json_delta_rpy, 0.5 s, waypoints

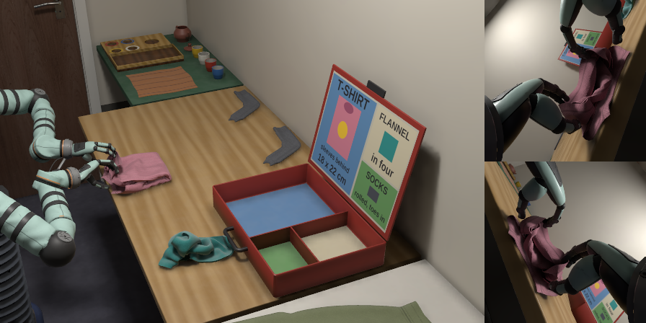R 518 -78 833, 72 0 -70, 64 41 66, 40, tips 13 13 105, 18 66 105, 3 65 105. L 537 48 832, 74 0 -67, -61 41 -68, 40, tips 13 -13 104, 18 -66 105, 3 -66 105. Base. Camera 272 -1792 1882, 32 80 -51, 92 -38 -2

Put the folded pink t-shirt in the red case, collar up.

{"right": {"position": {"x": -9.8, "y": -1.3, "z": 4.2}, "rotation": {"roll": 0.6, "pitch": 4.5, "yaw": -0.9}, "grip": 0.93, "thumb": {"thumb_x": -0.1, "thumb_y": -18.2, "thumb_z": 0.1}, "index": {"index_x": 0.1, "index_y": 17.4, "index_z": 0.1}, "middle": {"middle_x": 0.0, "middle_y": 18.5, "middle_z": 0.1}}, "left": {"position": {"x": -14.1, "y": -0.5, "z": 5.7}, "rotation": {"roll": -0.9, "pitch": 5.2, "yaw": 0.9}, "grip": 0.92, "thumb": {"thumb_x": -0.1, "thumb_y": 18.0, "thumb_z": 0.1}, "index": {"index_x": 0.0, "index_y": -18.1, "index_z": 0.1}, "middle": {"middle_x": 0.0, "middle_y": -18.0, "middle_z": 0.1}}, "base": {"forward": -1.0, "left": 0.0, "turn_left": 0.0}}
